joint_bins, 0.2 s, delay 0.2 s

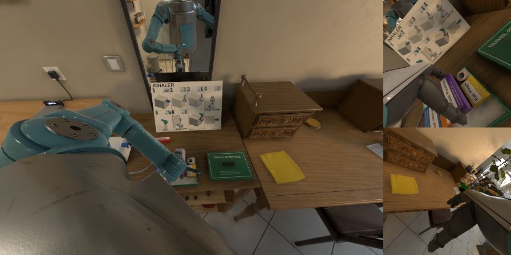R joints 27 59 -3 122 54 -91 28, 451 -370 289, 0 0 -100, 100 0 0, 96, tips 15 -12 123, 21 106 124, 4 106 125. L joints 44 58 -96 135 7 -102 131, 285 280 54, 0 0 -100, -70 -71 0, 96, tips 16 13 122, 22 -105 125, 4 -105 126. Torso joints 377. Base. Head 42 48. Camera 105 53 632, 50 45 -74, 67 -74 0

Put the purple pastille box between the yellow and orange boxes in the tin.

128 128 128 128 128 128 128 255 128 128 128 128 128 128 128 128 128 126 127 127 124 126 130 129 235 128 128 128 128 128 128 128 128 128 128 128 128 128 128 128
